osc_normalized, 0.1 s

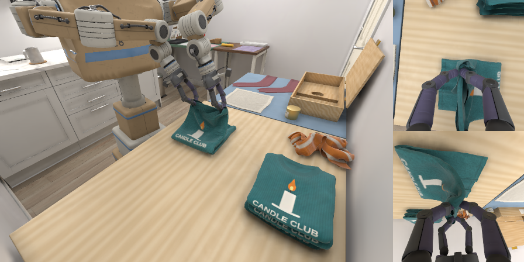R 394 101 134, 49 29 -82, -36 93 10, 1, tips 0 -10 143, 0 8 143. L 512 140 133, 39 17 -91, 32 -95 -4, 0, tips 0 10 145, 0 -7 144. Base. Camera 910 -373 468, -60 56 -57, 69 72 -1

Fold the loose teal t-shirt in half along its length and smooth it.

[0.000, 0.009, -0.010, 0.008, 0.001, 0.007, 1.00, 0.000, 0.000, 0.000, 0.000, 0.000, 0.000, 0.000, 0.007, -0.010, -0.015, -0.006, -0.007, 1.00, 0.000, 0.000, 0.000, 0.000, 0.000, 0.000, 0.000, 0.000, 0.000]
